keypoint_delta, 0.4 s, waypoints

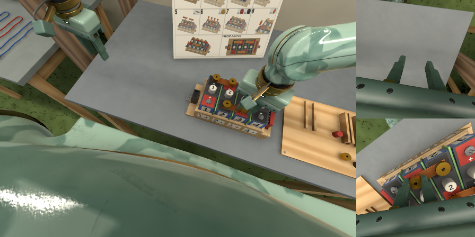R 208 387 193, 0 100 0, -81 0 59, 23. L -249 322 353, 0 100 0, -89 0 45, 42. Base. Head 19 68. Camera 497, 0 92 38, 100 0 0

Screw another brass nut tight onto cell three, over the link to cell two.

R500499501510500493492500506 L500500501500501496500500496 B500501500
